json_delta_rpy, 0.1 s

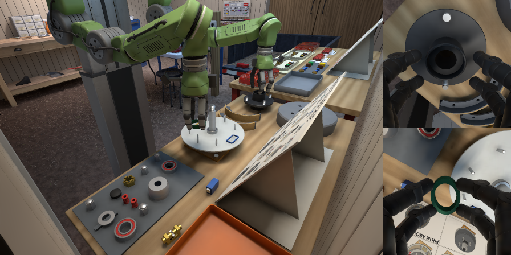R 512 -139 157, 0 0 -100, -51 86 0, 25, tips 18 -23 145, 18 18 144, -18 18 145, -18 -21 146. L 499 345 95, 0 0 -100, 74 -67 0, 60, tips 18 38 147, 18 -38 147, -18 -38 147, -18 38 147. Base. Camera 828 -533 450, -55 65 -53, 78 63 -5

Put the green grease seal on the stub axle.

{"right": {"position": {"x": -3.1, "y": 14.8, "z": 7.8}, "rotation": {"roll": 0.1, "pitch": 0.1, "yaw": 0.4}, "grip": 0.08}, "left": {"grip": 0.48}}
